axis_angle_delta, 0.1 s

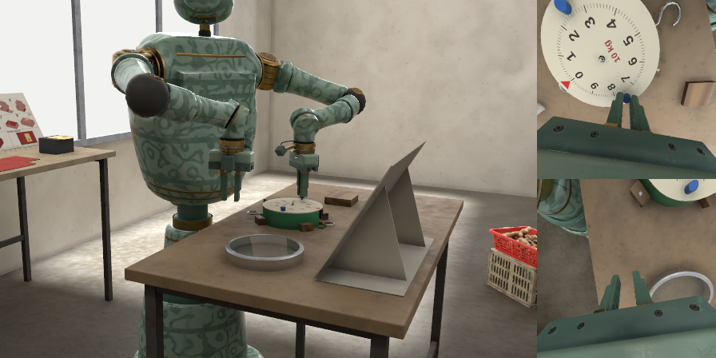R 298 -104 107, -1 -1 -100, 83 56 -1, 23. L 291 191 73, 0 0 -100, -91 42 0, 13. Base. Camera 1374 -1062 458, -68 70 -21, 71 70 2

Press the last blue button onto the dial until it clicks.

right position: 0.0 0.0 0.0
left position: -0.1 -0.1 -0.5; rotation: -0.94 0.31 0.09 0.1; gripper: 0.0
base: 0.0 0.0 0.0
